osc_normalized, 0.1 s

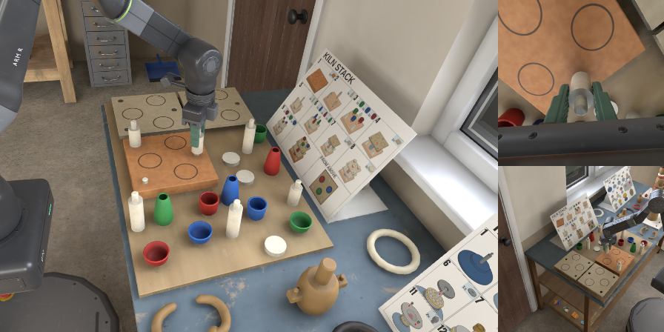R 532 171 96, 0 0 -100, 49 87 0, 29. Base. Camera 386 -615 724, 27 70 -66, 96 -25 13

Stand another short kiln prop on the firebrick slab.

[0.003, -0.002, -0.017, 0.000, 0.000, 0.000, 0.58, 0.000, 0.000, 0.000]
